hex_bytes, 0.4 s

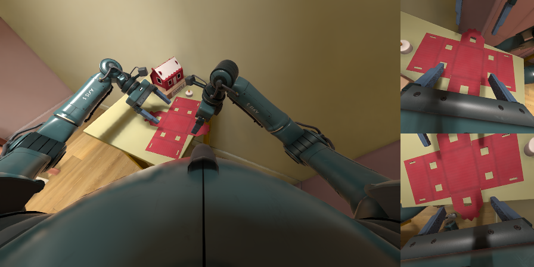R -5 397 337, -32 94 9, 28 0 96, 104. L -155 397 384, 69 69 -20, -27 -1 -96, 104. Base. Camera 449, 0 83 56, 100 0 0

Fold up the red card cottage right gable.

79E7E98EA80259B7FE1FC7E182694A80775D8280DF800800800
